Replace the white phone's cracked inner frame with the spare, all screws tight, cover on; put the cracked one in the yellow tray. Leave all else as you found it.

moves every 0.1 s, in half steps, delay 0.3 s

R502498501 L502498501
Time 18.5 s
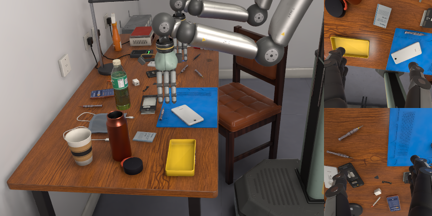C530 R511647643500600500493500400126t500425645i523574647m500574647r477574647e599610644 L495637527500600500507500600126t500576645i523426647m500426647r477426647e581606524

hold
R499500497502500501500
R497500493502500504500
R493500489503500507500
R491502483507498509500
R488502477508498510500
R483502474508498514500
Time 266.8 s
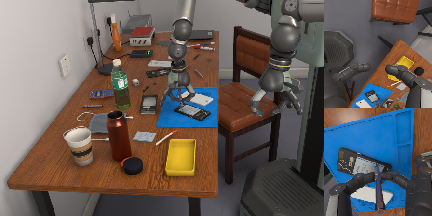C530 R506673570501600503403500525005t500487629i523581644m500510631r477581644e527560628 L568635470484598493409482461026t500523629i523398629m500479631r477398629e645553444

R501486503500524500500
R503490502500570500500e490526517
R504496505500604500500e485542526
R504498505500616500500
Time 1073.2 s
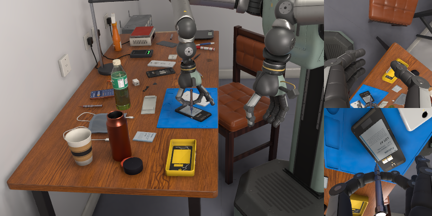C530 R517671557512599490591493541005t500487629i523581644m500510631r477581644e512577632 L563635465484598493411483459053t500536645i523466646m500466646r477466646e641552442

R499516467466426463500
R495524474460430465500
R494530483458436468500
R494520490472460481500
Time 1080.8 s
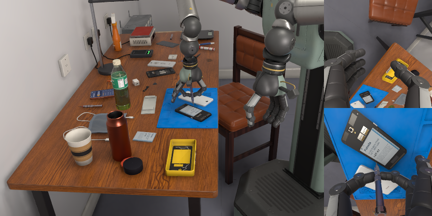C530 R518673580501600509400500508005t500487629i523581644m500510631r477581644e516562636 L563636465484598493411483459053t500536645i523466646m500466646r477466646e641552442

hold
R501498503
hold
hold
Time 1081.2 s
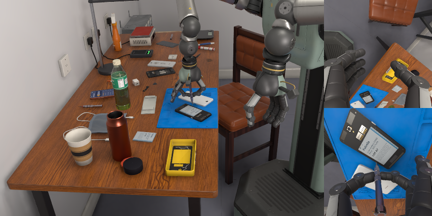C530 R518673580501600509400500508005t500487629i523581644m500510631r477581644e516562637 L563636465484598493411483459053t500536645i523466646m500466646r477466646e641552442

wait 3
R500498500
hold
R503498499
hold
hold
R503498502
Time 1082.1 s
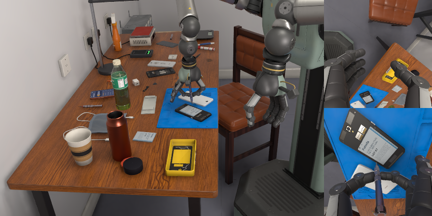C530 R517673580501600509400500508005t500487629i523581644m500510631r477581644e516562637 L563636465484598493411483459053t500536645i523466646m500466646r477466646e641552442

R504498500
R504496500
hold
R502502501
R502510501
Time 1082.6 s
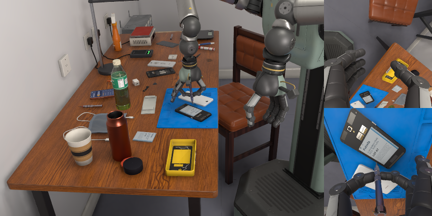C530 R518673580501600509400500508005t500487629i523581644m500510631r477581644e516562636 L563636465484598493411483459053t500536645i523466646m500466646r477466646e641552442

hold
R501500503499508502500
R501502505500548500500
R501502505500592500500
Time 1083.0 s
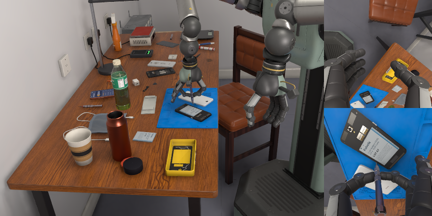C530 R518674580501600509400500508005t500487629i523581644m500510631r477581644e516563636 L563635465484598493411483459053t500536645i523466646m500466646r477466646e641552442

R503502507500614500500e497520524
R503502507500620500500
R503502507500620500500
R506502506500620500500
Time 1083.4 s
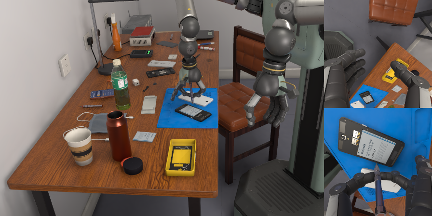C530 R518674580505600507420500561005t500487629i523581644m500510631r477581644e515566640 L563636465484598493411483459053t500536645i523466646m500466646r477466646e641552442

R507502504500620500500e501522533
R505502503500622500500e503518530
R506502501500618500500
R508502502500620500500
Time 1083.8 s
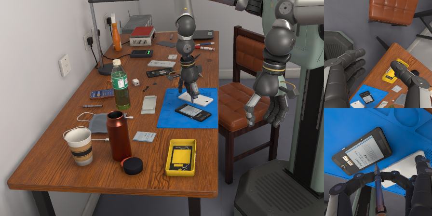C530 R519674581508600500498501600005t500487629i523581644m500510631r477581644e516571648 L563635465484598493411483459053t500536645i523466646m500466646r477466646e641552442

R506502501500618500500e503518518
R505502499501620498500
R505502499501620498500
R505502499500620500500e498512503
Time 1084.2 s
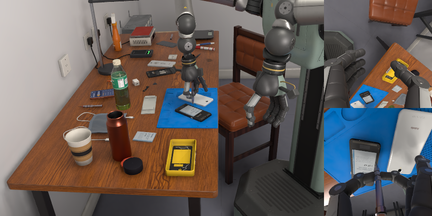C530 R520674581505600493576501565005t500487629i523581644m500510631r477581644e517574654 L563636465484598493411483459053t500536645i523466646m500466646r477466646e641552442

R504502498500622500500
R502502497500620500500e494502487
R502502497500618500500
R499502497500620500500
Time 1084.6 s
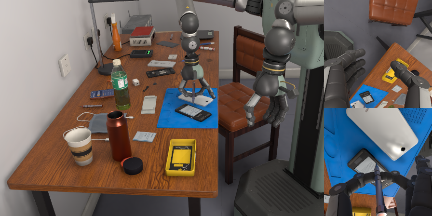C530 R520674580499600491600501492005t500487629i523581644m500510631r477581644e516577655 L563635465484598493411483459053t500536645i523466646m500466646r477466646e641552442

R499502497500620500500e490502471
R498502499500618500500e492484463
R497502501500620500500e495474457
R497502501500620500500e498470457
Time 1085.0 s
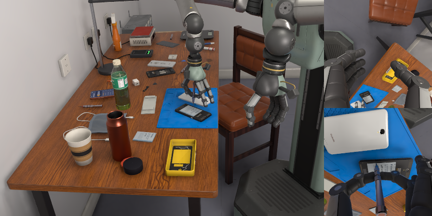C530 R520674579492600495556500417005t500487629i523581644m500510631r477581644e515577650 L563635465484598493411483459053t500536645i523466646m500466646r477466646e641552442

R496502502500620500500
R496500502500620500500e496494475
R497500505498620499500e501484479
R497502505500612500500
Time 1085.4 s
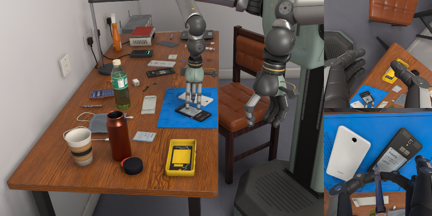C530 R519674579490600502472500404005t500487629i523581644m500510631r477581644e514572642 L563636465484598493411483459053t500536645i523466646m500466646r477466646e641552442

R498500503500570500500
R501500503500524500500
R501502503500504500500
hold
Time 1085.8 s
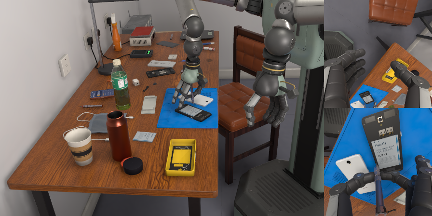C530 R518674579496600508410500456005t500487629i523581644m500510631r477581644e514571639 L563636465484598493411483459053t500536645i523466646m500466646r477466646e641552442

R502500501
R502492501
R500486500500492500500
R500488500500454500500e504484498
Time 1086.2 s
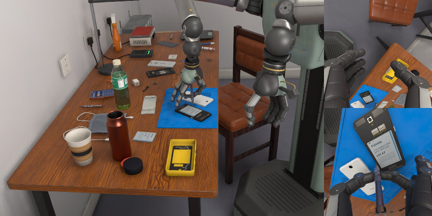C530 R518674579496600508408500461005t500487629i523581644m500510631r477581644e514571639 L563636465484598493411483459053t500536645i523466646m500466646r477466646e641552442

R503494499500412500500e503484502
R505496499499392502500
R504498500500390500500e503492514
R504498500500388500500
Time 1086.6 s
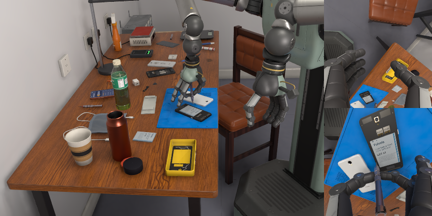C530 R518672579494600507427500432005t500487629i523581644m500510631r477581644e514568640 L563635465484598493411483459053t500536645i523466646m500466646r477466646e641552442

R504498500500388500500e506492517
R505500503500390500500
R503498502498390499500e508494526
R505500503498388499500
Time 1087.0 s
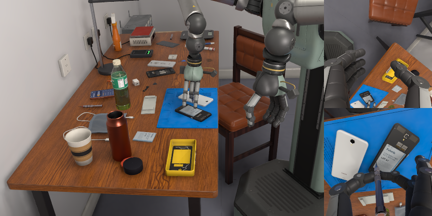C530 R519672579490600499511500401005t500487629i523581644m500510631r477581644e516567643 L563636465484598493411483459053t500536645i523466646m500466646r477466646e641552442

R505500503500390500500
R504498505500388500500e506498517
R502498504500388500500
R502498504499390502500e501514517
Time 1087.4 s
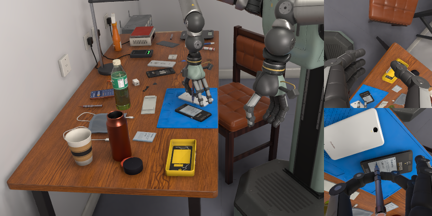C530 R520672579494600493574500433005t500487629i523581644m500510631r477581644e517566649 L563635465484598493411483459053t500536645i523466646m500466646r477466646e641552442

R501500505499388502500
R501500505500388500500
R500498504500390500500
R500498504500388500500
